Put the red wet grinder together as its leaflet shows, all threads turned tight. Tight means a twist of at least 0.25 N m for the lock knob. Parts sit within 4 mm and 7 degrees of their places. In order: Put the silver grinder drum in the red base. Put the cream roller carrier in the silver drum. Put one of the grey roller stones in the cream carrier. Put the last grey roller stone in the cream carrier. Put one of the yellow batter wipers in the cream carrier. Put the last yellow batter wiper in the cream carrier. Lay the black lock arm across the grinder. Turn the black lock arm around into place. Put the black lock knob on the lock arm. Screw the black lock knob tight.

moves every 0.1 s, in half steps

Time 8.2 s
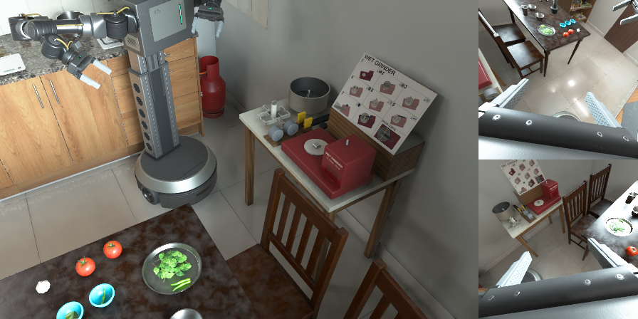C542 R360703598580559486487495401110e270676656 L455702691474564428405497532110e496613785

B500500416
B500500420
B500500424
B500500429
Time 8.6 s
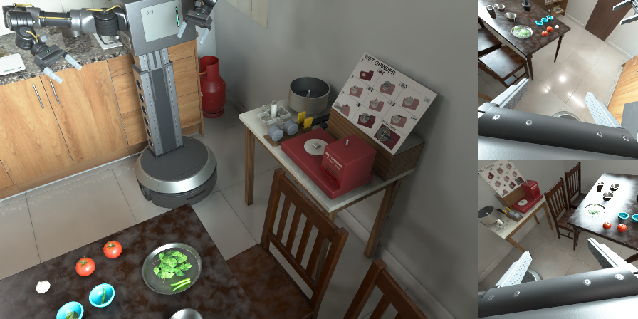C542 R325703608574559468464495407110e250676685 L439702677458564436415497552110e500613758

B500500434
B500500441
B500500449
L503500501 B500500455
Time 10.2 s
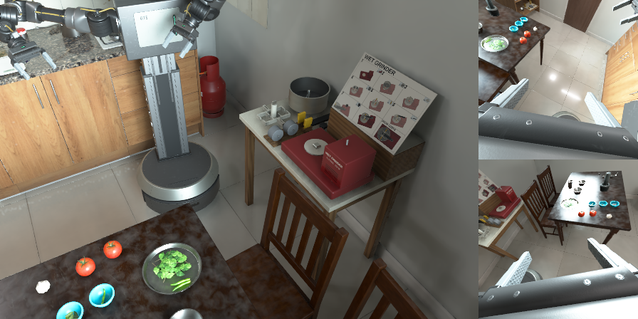C542 R299703608565559452443495418110e242676706 L426701649444564447430497571110e503613712

B554500500
B558500501
B563500501
B567500501
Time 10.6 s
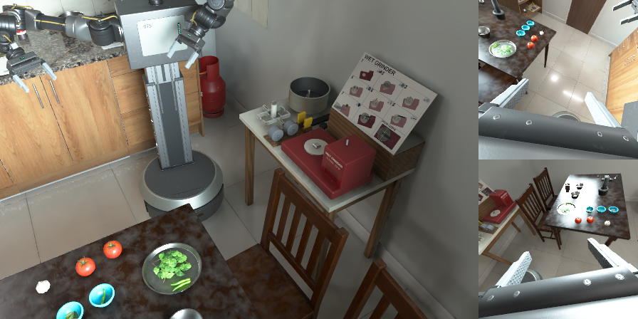C542 R308703584565559452443495418110e250676683 L434701625444564447429497571110e511613690

B570500500
B572500501
R500500500 L502500499 B574500501
B576500501
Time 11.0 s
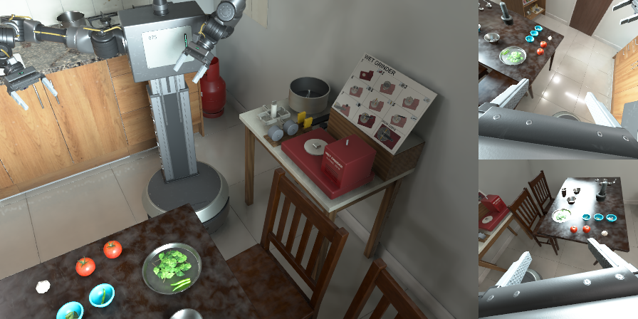C542 R319703555565559452444495418110e261676655 L445702597444564447429497571110e521613662

B575500501
B576500501
B574500500
B574500500
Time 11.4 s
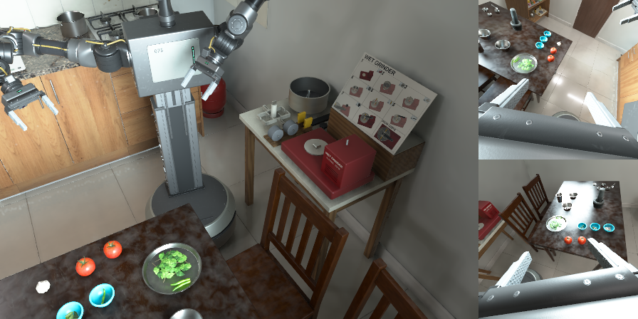C542 R330703525565559452444495417110e272676625 L456702567444564447429497571110e532614632

B570500501
B567500501
B563500501
B559500501
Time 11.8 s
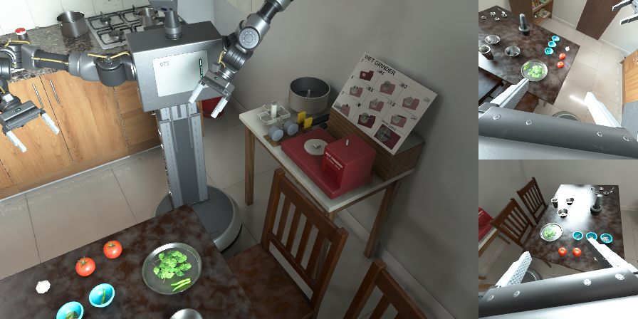C542 R340703499565559452444495417110e282676598 L466702541445564447429497570110e542614606

B554500501
B549500500
B543500500
B537500500
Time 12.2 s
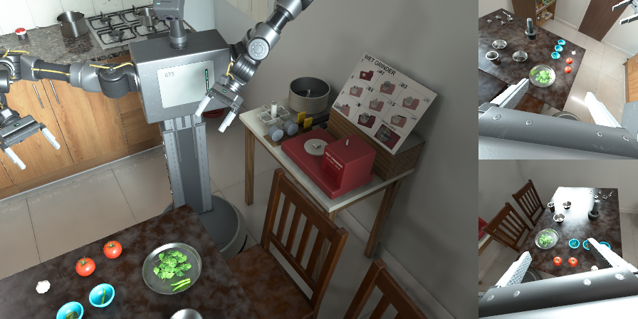C542 R347703480565559452444495417110e289676579 L473702522445564447429497570110e550614587

B530500500
B523500500
B515500501
B509500500
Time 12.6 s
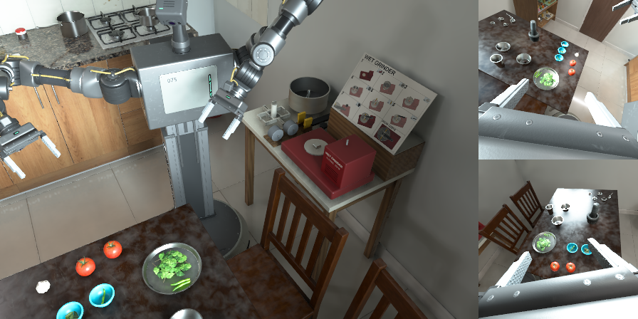C542 R350703472565559452444495417110e292676569 L476702514445564447429497570110e553614577

B503500502
B500500507
B499500516
B500500526
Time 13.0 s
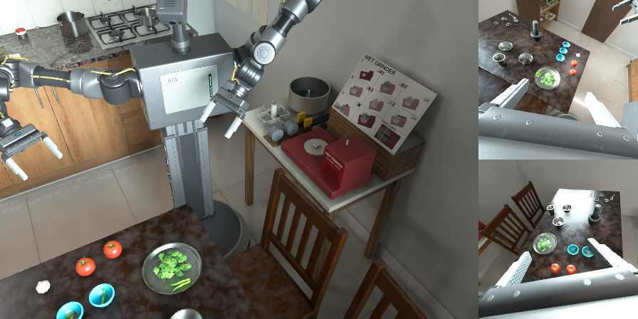C542 R353703470567559454447495416110e294676565 L479701516446564445427497568110e554614579

R505500496 Le481486505 B500500535
B500500543
R504500499 B500500550
L501500502 B500500557
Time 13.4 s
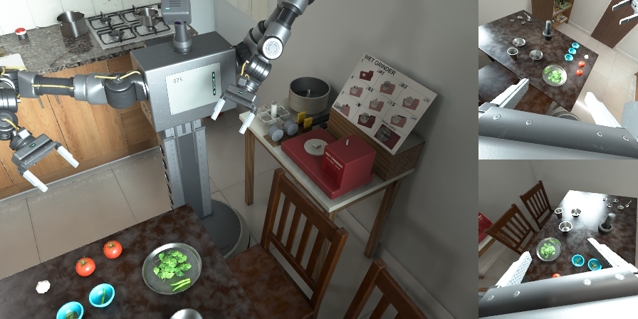C542 R372703459572559463458495409110e299676547 L490702521454564439419497558110e553612593

B500500564
B500500569
L503500501 B500500575
R502500499 B500500579
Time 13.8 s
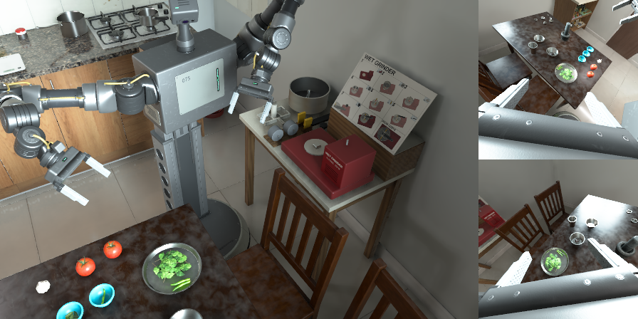C542 R403703448578559479478495403110e313676520 L506702533467564431408497540110e554612615

B500500581
L501498502 B500500585
R503498501 B500500587
B500500586
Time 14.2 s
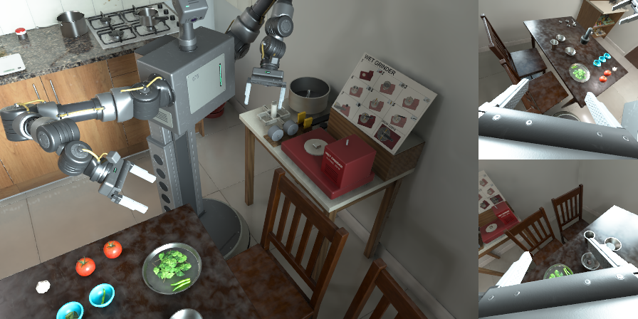C542 R442703443581559498502495400110e337676492 L521701551485564425401497517110e547612642

B500500586
R498500501 B500500585
B500500581
B500500578
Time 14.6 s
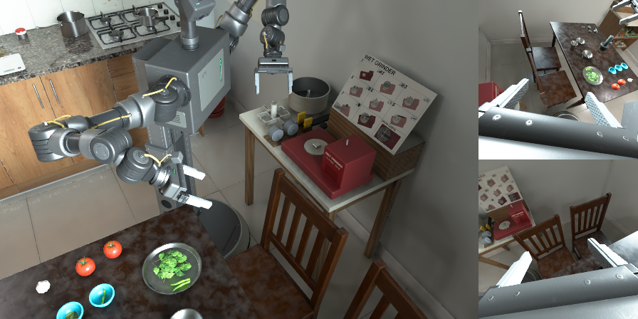C542 R481703448579559518526495404110e367676470 L531701572504564423400497493110e535612667

B500500573
B500500569
B500500562
B500500556
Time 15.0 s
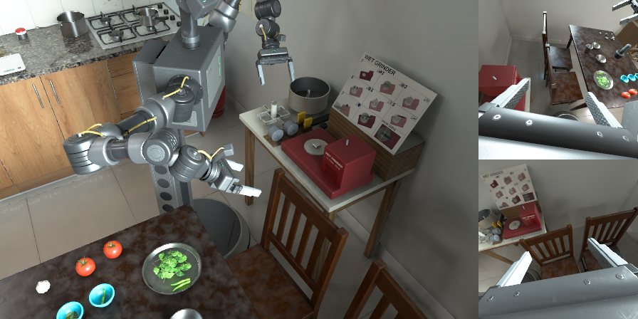C542 R510703459574559533544495410110e395676458 L536701590518564425404497474110e520612684

R497500499 B500500547
L497500499 B500500541
B500500532
B500500524
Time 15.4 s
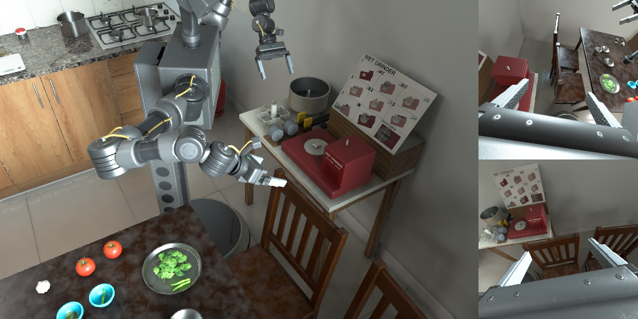C542 R524703466570559540553495415110e413676453 L537701599526564428407497464110e510612693

R497500499 L499500498 B500500515
Le513512512
L499500498
hold
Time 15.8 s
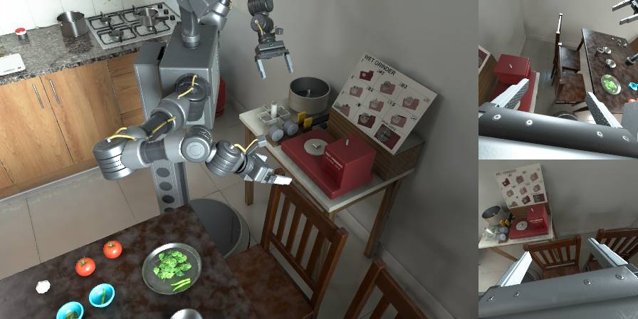C542 R527703469569559542555495417110e417676453 L537701601528564428408497461110e509613697

hold
L501500502
L507502508500498500500
L516504515501496502496e510516522
L530510529501492504500e521532541
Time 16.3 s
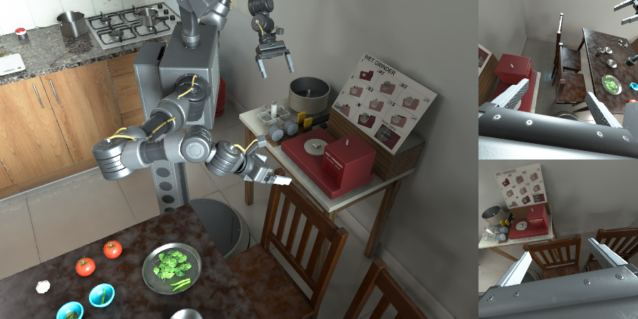C542 R527703468569559542555495417110e416676453 L537702602528564429408497461110e510614698

L543514542504488505496e528548560
L559518555504482505500e531562574
L569522566504480505495e532574580
L579524575505476507500e527578580
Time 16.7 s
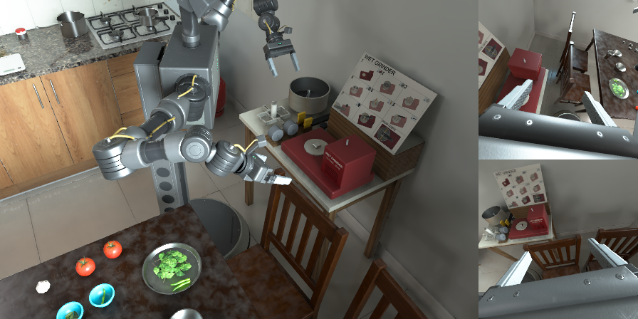C542 R527703468569559542555495417110e416676453 L548705612533567433413495451097e515626711

L583526582507474508496e517574570
L586528583507474508500e507560555
R500500500 L589528585507474508495e507556549
L588528583507474508500e506546538
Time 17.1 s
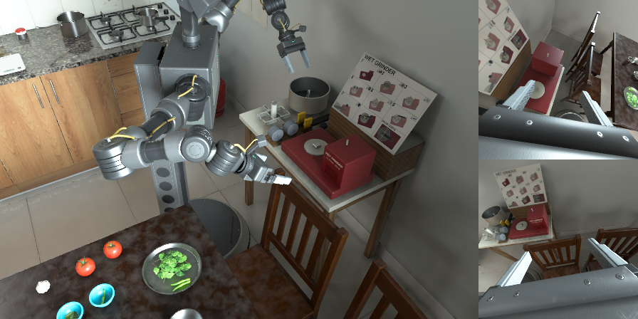C542 R527703469569559542555495417110e416676453 L565710628540571442423492437088e518639724

L586528583507474508495
L586528583507474506500e507542525
L585528586507474506495
L577534587507474508500
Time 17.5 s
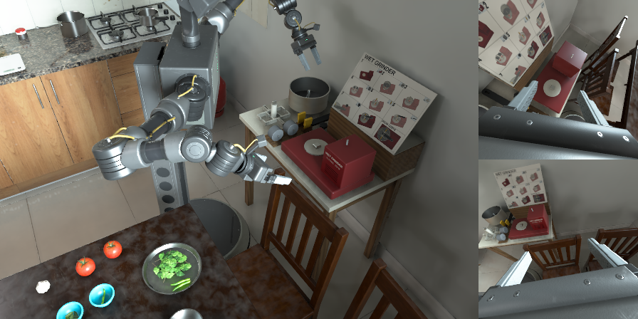C542 R527703468569559542555495417110e417676453 L581716644545576453435491425078e519647729

L568540586507474508496
L553548587507476506500e507542519
L541554589507476506496e501548527
L526562593505476507500
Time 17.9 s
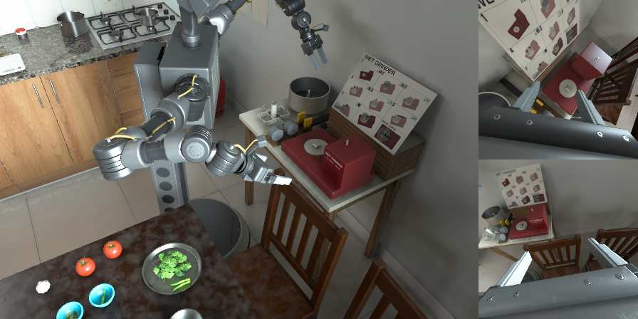C542 R527703468569559542555495417110e417676453 L592725661547580464449492415070e520655733

L515570593505476507496e491554533
L505576594507478506500e487556535
L500578592507478506496
L500578592507478506500
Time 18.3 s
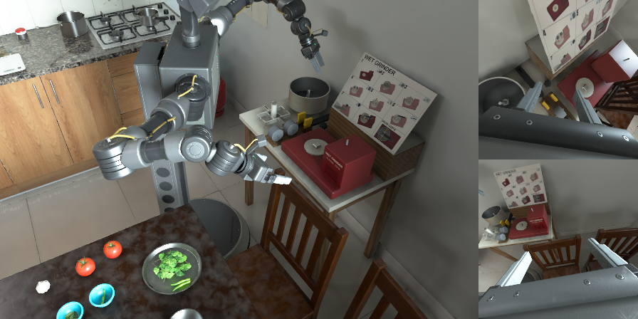C542 R527703469569559542555495417110e417676453 L594737677548583472461492408062e518665739

L498580592505478507496e483558530
L498578592505478507500
L497580597505478507496
L499578596507478506500
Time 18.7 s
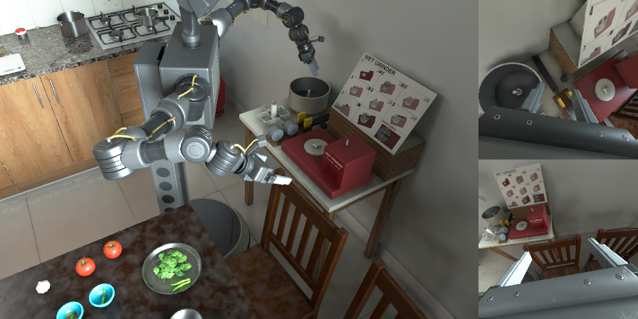C542 R527703469569559542555495417110e417676453 L594754697547586483477494403054e514675745

L497580595507478506496e483550519
L498580592507478506500e487550516
L498580592505478507496e493540509
L499576584504480505500
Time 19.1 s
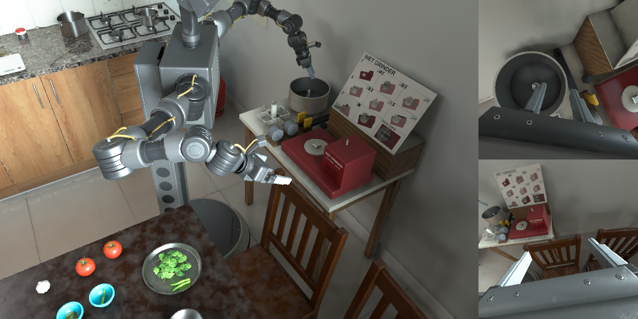C542 R527703469569559542555495417110e416676453 L594770716545589493491497400046e512684747

L495574574504482505500
L496568559506486504500
L498560546503490503500
L500548530503494501500
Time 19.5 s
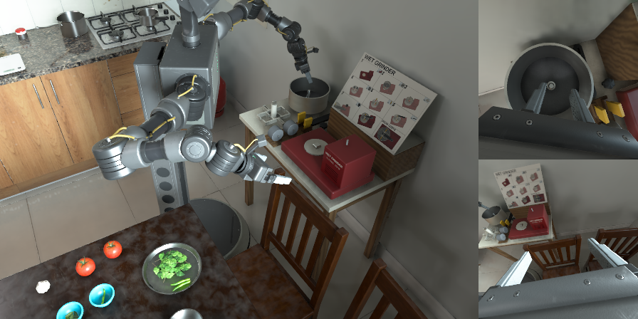C542 R527703469569559542555495417110e416676453 L593782727543590500501499400046e513689747

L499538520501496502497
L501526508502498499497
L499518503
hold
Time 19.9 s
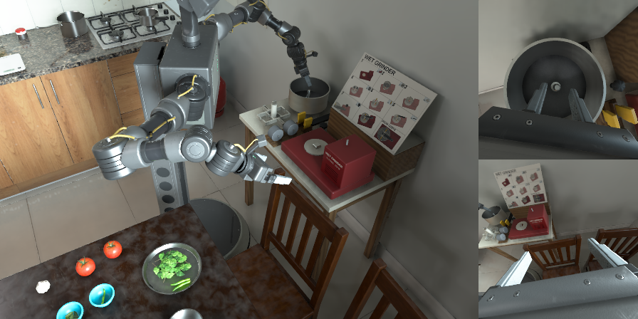C542 R527703469569559542555495417110e417676453 L593790731542591501503500400043e514692746

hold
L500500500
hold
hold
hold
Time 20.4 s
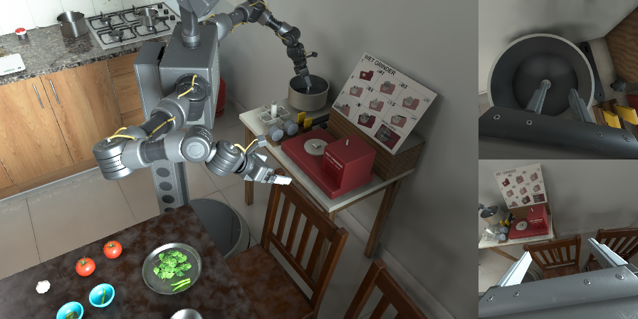C542 R527703469569559542555495417110e417676453 L593790730542591502503500400043e514693746

hold
L500502511
L501506521
L503514531
L504524535498498501496
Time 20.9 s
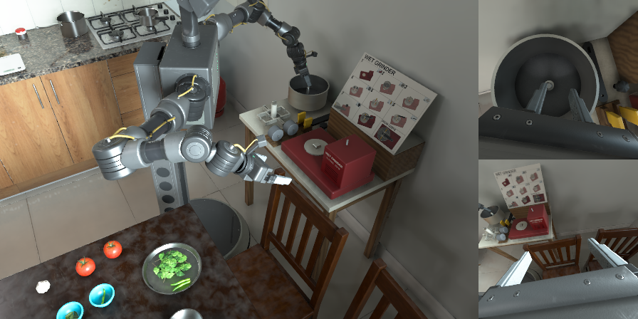C542 R527703469569559542555495417110e417676453 L593791734542591502503500400043e514693746

L507536530
L508548521500500500493
L507552508
L507554502
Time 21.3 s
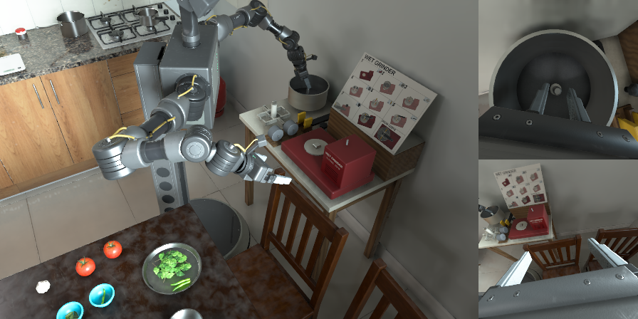C542 R527703469569559542555495417110e417676453 L595800738542591501503500400036e516698744

L506548500
L504540500
L503528501
L502516499500500500497
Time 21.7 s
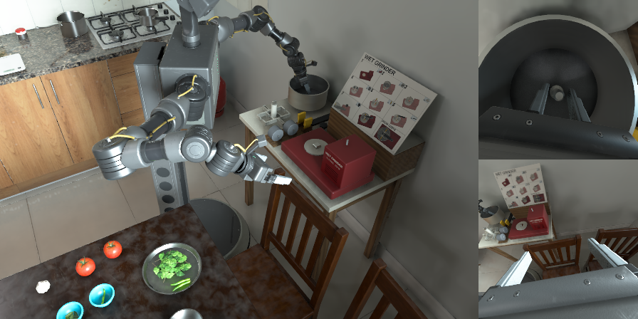C542 R527703469569559542555495417110e417676453 L596808738542591501503500400036e519704742

L502506499
hold
hold
L498500501500500500467
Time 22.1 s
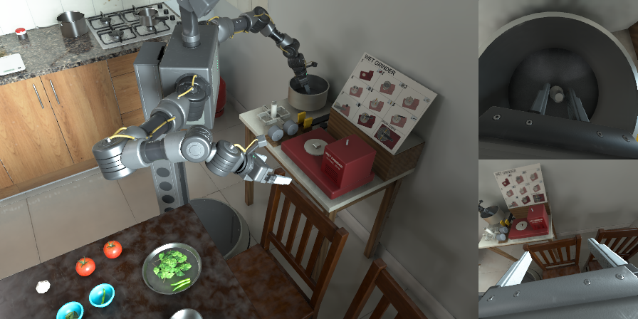C542 R527703469569559542555495417110e417676453 L596809738542591501503500400033e519704741

hold
hold
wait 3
L500496500
L500488500
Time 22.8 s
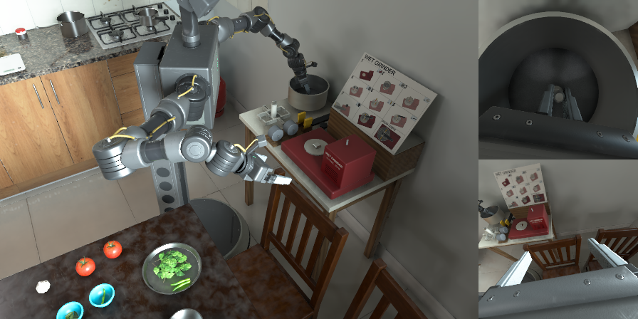C542 R527703469569559542555495417110e416676453 L596809738542591501503500400018e519704741

L497474499
L497458497
L500434494
L500416489
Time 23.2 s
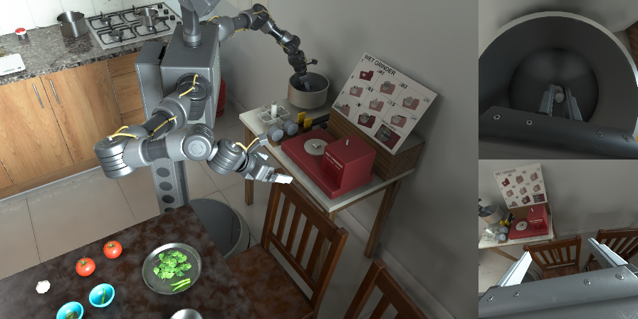C542 R528703469569559542555495417110e417676453 L595805738541591501503500400018e518701743

L498404484
L492392479
L491396469
L489410457
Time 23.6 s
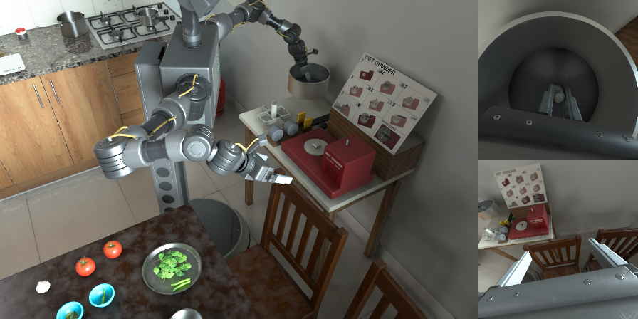C542 R528703469569559542555495417110e417676453 L594787734541591502504500400018e513692747

L481430443e484464508
L479442427499502496500
L475458413499504498500
L470468402
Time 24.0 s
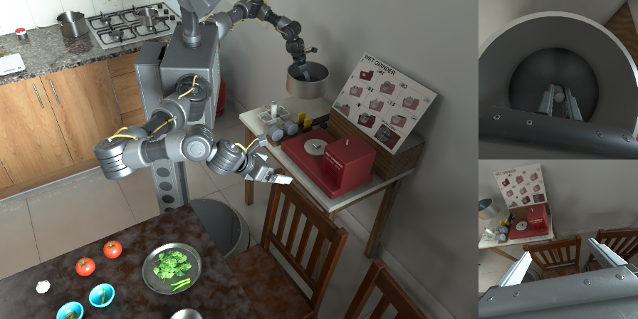C542 R528703469569559542555495417110e417677453 L589779721541591502503501400018e512688748

L467476393499504498500
L464480392
L464482392497504499500e533486475
L464482392497504499500e543486467
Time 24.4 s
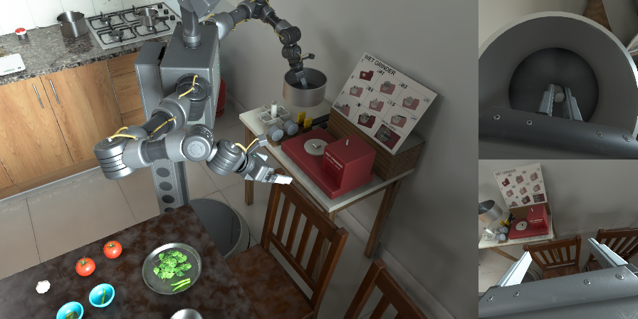C542 R528703469569559542555495417110e417676453 L583778701542591501502500400018e518687744

L465482393499504498500e549484459
L465484393500504500500
L471484393500506500500
L478486395
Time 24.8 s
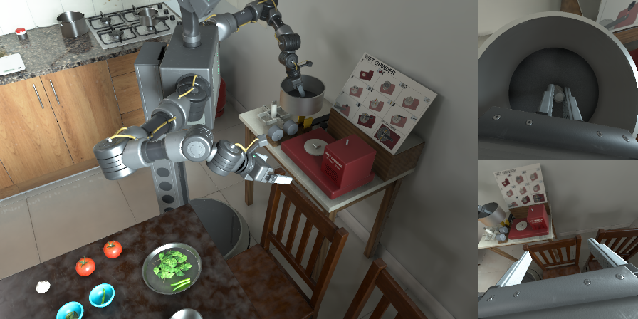C542 R528703469569559542555495417110e417676453 L578777680541591500500500400018e529685734

L489488393499504498500
L500488396e566488412
L513490395499504498500e563486404
L522490396499504498500
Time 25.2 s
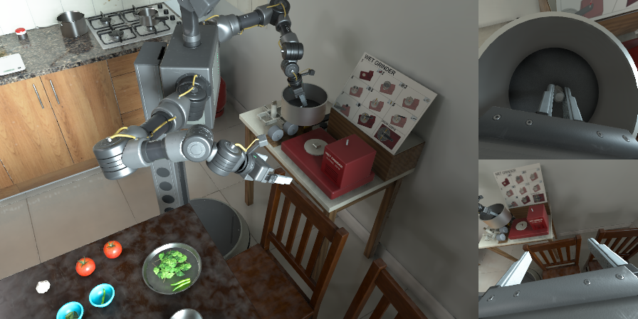C542 R528703469569559542555495417110e417676453 L579777660542591499498500400018e542684717

L528492396500504500500
L532490397500504500500
L535490398499504498500
L533492398
